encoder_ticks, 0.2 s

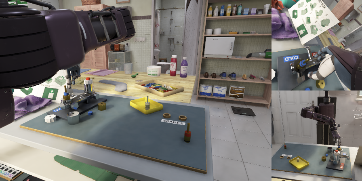R joints 100 11 -105 94 63 -58 69, 527 110 953, 0 0 -100, 89 45 0, 49, tips 13 8 104, 20 70 105, 5 70 105, -8 34 55, -18 33 50. Torso joints 635. Base. Camera -114 -383 1155, 92 26 -30, 27 -96 -1
3182,2168,848,3114,2769,1393,2830,49,13,8,104,20,70,105,5,70,105,-8,34,55,-18,33,50,635,0,0,2048

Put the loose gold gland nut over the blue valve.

3159,2199,809,3100,2721,1387,2914,50,13,7,104,20,70,105,5,71,105,-8,34,55,-18,33,50,634,0,0,2048
